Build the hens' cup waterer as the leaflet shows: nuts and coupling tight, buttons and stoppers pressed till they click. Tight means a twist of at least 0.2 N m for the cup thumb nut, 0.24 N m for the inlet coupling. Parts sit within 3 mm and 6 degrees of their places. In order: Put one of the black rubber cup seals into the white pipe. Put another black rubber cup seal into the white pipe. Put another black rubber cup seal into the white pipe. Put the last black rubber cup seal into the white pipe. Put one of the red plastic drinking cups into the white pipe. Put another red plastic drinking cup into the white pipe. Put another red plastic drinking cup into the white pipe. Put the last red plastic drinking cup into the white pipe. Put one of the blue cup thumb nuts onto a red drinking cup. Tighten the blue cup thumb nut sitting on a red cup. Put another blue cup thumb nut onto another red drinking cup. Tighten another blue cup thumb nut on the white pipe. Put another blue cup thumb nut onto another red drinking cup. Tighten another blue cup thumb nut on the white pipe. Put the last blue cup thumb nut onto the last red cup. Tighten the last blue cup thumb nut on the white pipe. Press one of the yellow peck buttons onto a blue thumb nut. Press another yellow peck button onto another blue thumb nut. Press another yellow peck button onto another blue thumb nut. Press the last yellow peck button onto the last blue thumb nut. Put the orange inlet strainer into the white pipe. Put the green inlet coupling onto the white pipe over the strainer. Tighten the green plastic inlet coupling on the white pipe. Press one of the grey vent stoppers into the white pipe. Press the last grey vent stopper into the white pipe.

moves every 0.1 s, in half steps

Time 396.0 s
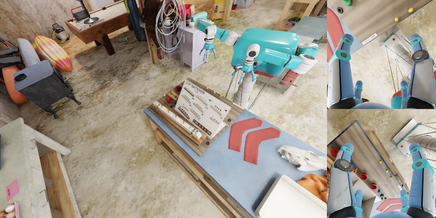C551 R578675537501600501580500439126t500427623i572500623m500572623r428500623e571635607 L630685462500600501420500560126t500573623i573500623m500427623r427500623e695645435

R502498502 L502498502
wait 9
R500492500 L500492500
R500482502e496492498 L500480502e500482502
R502468502e494480498 L500466502e502464502
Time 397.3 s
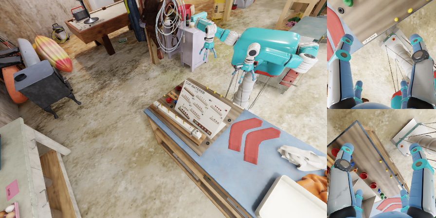C551 R577673537501600501580500440126t500427623i572500623m500572623r428500623e571635607 L630682462500600501420500560126t500573623i573500623m500427623r427500623e695643435

R502456502e496470498 L502456502e502452502
R502446502e496470496 L502448502e502450504
R502450500e496472496 L502450502e502454504
R500462500e496474496 L500460502e500464502
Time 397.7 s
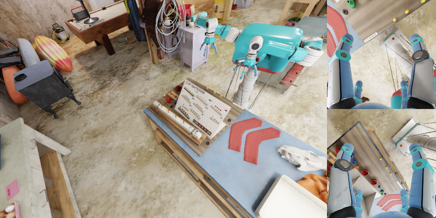C551 R577662537500600501580500440126t500427623i572500623m500572623r428500623e570628606 L630672462500600501420500560126t500573623i573500623m500427623r427500623e696632436

R500462502e496472498 L500462500e500466500
R502460502e496468500 L500460500e502460500
R502458502e496466500 L502458502e502456500
R502456502e496466498 L502454502e502456502
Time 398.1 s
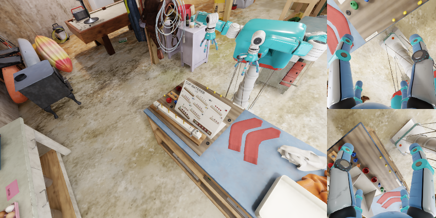C551 R577654537500600501580500440126t500427623i572500623m500572623r428500623e569621605 L630663462500600501420500560126t500573623i573500623m500427623r427500623e696623436

R500458500e496468498 L500458502e502458502
R500458500e496472496 L500458500e500460502
R500462502e494476496 L502462500e502464500
R502474502e494478500 L502474502e502468498
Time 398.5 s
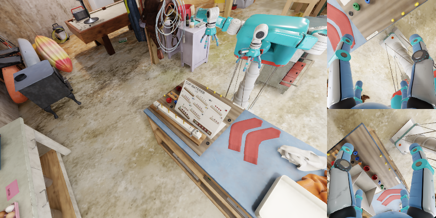C551 R577646537500600501580500440126t500427623i572500623m500572623r428500623e568615604 L630655462500600501420500560126t500573623i573500623m500427623r427500623e696614437

Re496490500
hold
hold
hold
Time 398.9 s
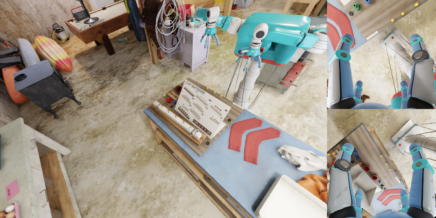C551 R577645537500600501580501440126t500427623i572500623m500572623r428500623e567613605 L630655462500600501420500560126t500573623i573500623m500427623r427500623e696612436

hold
hold
B500500495
B500500487
B499500476
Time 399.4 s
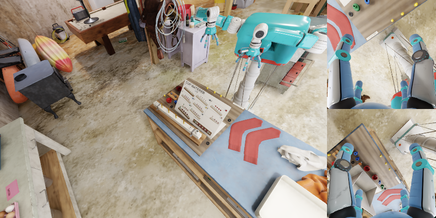C551 R577645538500600501579501439126t500427623i572500623m500572623r428500623e568613606 L629655463500600501421500561126t500573623i573500623m500427623r427500623e695612436

R502496506 B499499466
L502496506 B499498459
R500498502 B498497452
B498496445
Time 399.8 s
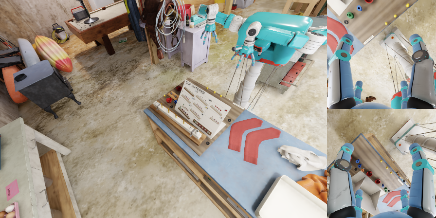C551 R579645552500600501571500430126t500427623i572500623m500572623r428500623e578613621 L622655471500600501428500570126t500573623i573500623m500427623r427500623e684612437

L500498502 B498494437
R502496504 L500496504 B498492433
B498490428
B497488423
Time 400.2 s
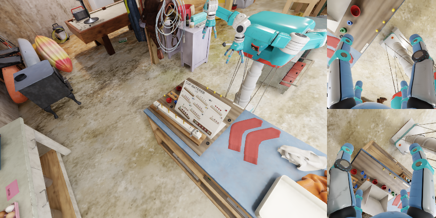C551 R586645575501600501556500417126t500427623i572500623m500572623r428500623e598613642 L611655487500600500443500582126t500573623i573500623m500427623r427500623e666612441

B497486421
B498483419
R500498502 B498480417
R500498502498502500500 L500498502 B499478420
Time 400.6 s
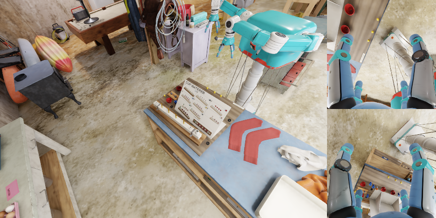C551 R599645599501600501535500406126t500427623i572500623m500572623r428500623e627613661 L603655508501600500464500593126t500573623i573500623m500427623r427500623e645612450

B500475420
R502496500500500500500 B501473421
B502470428
B503468436
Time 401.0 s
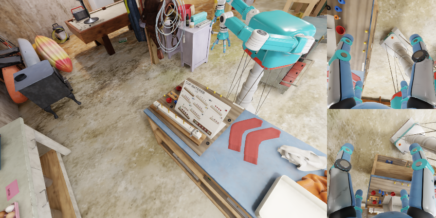C551 R617645620501600500511500401126t500427623i572500623m500572623r428500623e660613674 L599655531501600500488500599126t500573623i573500623m500427623r427500623e626612465

B503466446
R498498498 B502464457
B502462459
B502461461
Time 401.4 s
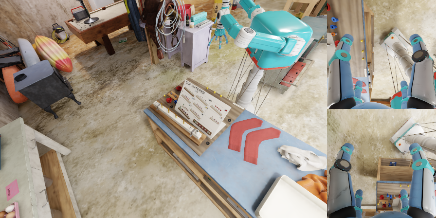C551 R631645631501600500494500400126t500427623i572500623m500572623r428500623e682613678 L598655546501600500504500600126t500573623i573500623m500427623r427500623e614612477

B501460474
B501458483
B501458482
hold
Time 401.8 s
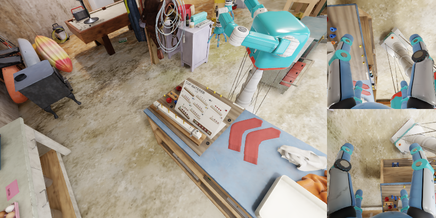C551 R638645636501600500486500401126t500427623i572500623m500572623r428500623e692613678 L599655553501600500512500599126t500573623i573500623m500427623r427500623e609612483

L500498500 B500456500
R498498498 B499456492
B497456477
B497456461
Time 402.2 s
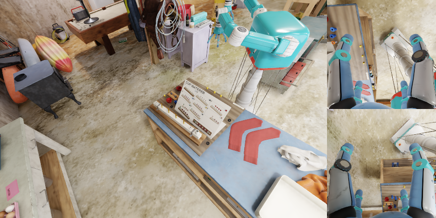C551 R637645636501600500487500401126t500427623i572500623m500572623r428500623e692613678 L598655553501600500512500599126t500573623i573500623m500427623r427500623e609612482

B497456444
R504498504 L502498506 B497454446
B497452451
L498498496 B496451437
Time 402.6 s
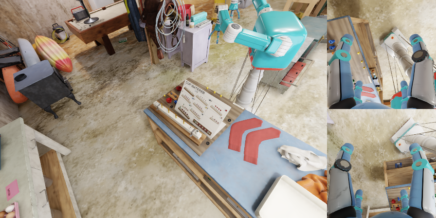C551 R656645643501600500470500405126t500427623i572500623m500572623r428500623e717613676 L603655569501600500529500596126t500573623i573500623m500427623r427500623e602612497

B497449435
L504496504 B496446441
B495444438
R498498498 B494443426
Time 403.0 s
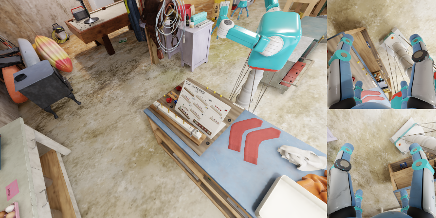C551 R678645649501600499452500412126t500427623i572500623m500572623r428500623e744613668 L612655586501600500547500588126t500573623i573500623m500427623r427500623e596612516

B494441415
B495437424
B496433440
B495431443
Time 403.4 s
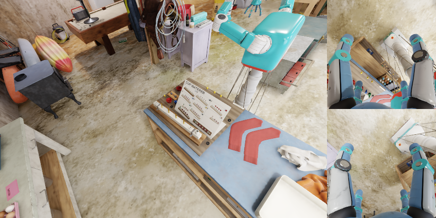C551 R710645649500600499429500429126t500427623i572500623m500572623r428500623e778613649 L628655607500600499570500572126t500573623i573500623m500427623r427500623e594612544

B495429446
B495426452
B495424457
B495422460
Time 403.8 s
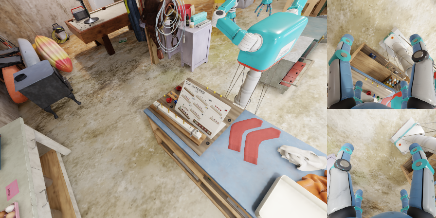C551 R729645645500600499417500444126t500427623i572500623m500572623r428500623e796613632 L642655618500600499582500557126t500573623i573500623m500427623r427500623e596612563

B494421454
B495421437
R510496496 B499419437
L506498502 B503418451
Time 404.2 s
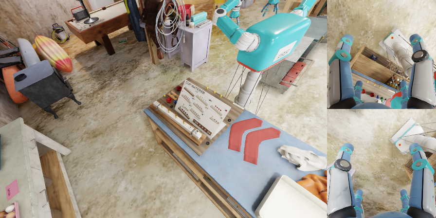C551 R744645636500600499411500455126t500427623i572500623m500572623r428500623e809613616 L654654622501600500589500546126t500573623i573500623m500427623r427500623e601612574

B508417486
R490498504 L490500504 B509417511
hold
hold
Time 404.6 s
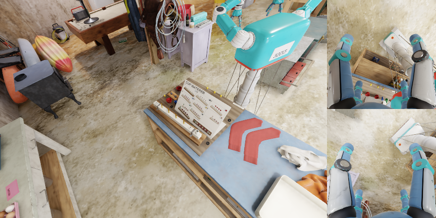C551 R748645637500600499408500460126t500427623i572500623m500572623r428500623e813613612 L657655627501600499591500541126t500573623i573500623m500427623r427500623e603612581

L506496494
hold
hold
L508496498
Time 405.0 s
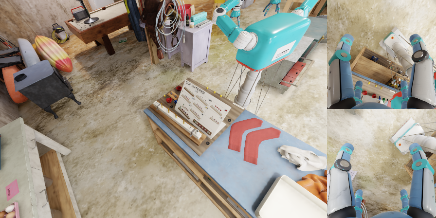C551 R746645637501600499409500458126t500427623i572500623m500572623r428500623e811613614 L655655625501600499590500544126t500573623i573500623m500427623r427500623e602612578

hold
L494498504
hold
L498496494t500497500i497500500m500503500r503500500 B500500495
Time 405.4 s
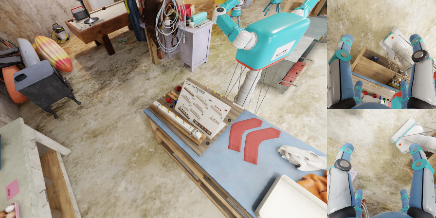C551 R745645639500600499410500457126t500427623i572500623m500572623r428500623e808613619 L654655626500600499589500545126t500573623i573500623m500427623r427500623e601612575

R514496491500502500500 L499498482t500489500i489500500m500511500r511500500
R528498491500506502500 L495502474500504502500t500488500i488500500m500512500r512500500
R508498492500502502500 L448504454500496502500t500489500i489500500m500511500r511500500
R476496507500496498500 L407510438500490498500t500493500i489500500m500511500r511500500
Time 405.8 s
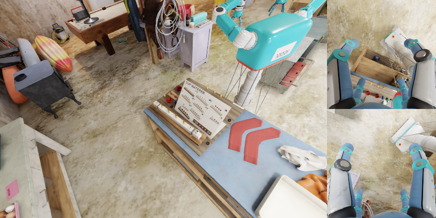C551 R753645634499600499407499463126t500427623i572500623m500572623r428500623e815612608 L657655622499600500592501540111t500562623i562500624m500438624r438500624e596613578

R476498511 L401512430500488498500t500494500i489500500m500511500r511500500
R494498504500498500500 L417508425500488500500t500495500i489500500m500511500r511500500
L429504421500490502500t500495500i489500500m500511500r511500500
R504496492 L425506425498492500500t500494500i489500500m500511500r511500500
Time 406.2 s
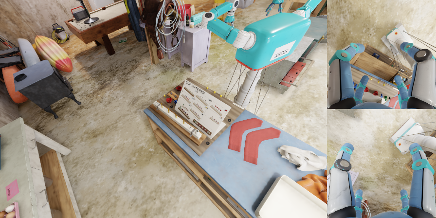C551 R749645637500600499408499460126t500427623i572500623m500572623r428500623e813613612 L634658605500600500587500549089t500554624i549500623m500451623r451500623e575615564

L419510431498492500500t500492500i489500500m500511500r511500500
L421510433498492500500t500491500i488500500m500512500r512500500
L425510431498492500500t500491500i488500500m500512500r512500500
R504496496 L425508429500492500500t500491500i488500500m500512500r512500500
